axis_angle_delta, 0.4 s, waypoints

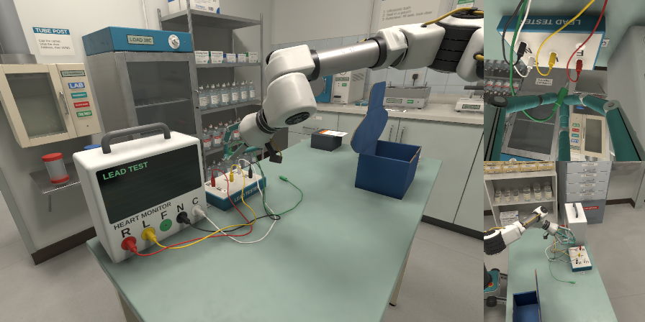R 776 -213 157, 81 -14 -57, 36 88 29, 4, tips 0 -18 197, 5 1 200, -2 1 200. Base. Camera 291 231 387, 65 -67 -36, -73 -68 -4

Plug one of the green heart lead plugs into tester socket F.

position: 0.2 2.8 -5.2; rotation: -0.80 -0.03 0.61 24.6; gripper: 2.9; thumb: 0.0 2.0 -0.7; index: -3.1 -1.7 -1.7; middle: 2.9 -1.7 -1.7
base: 0.0 0.0 0.0
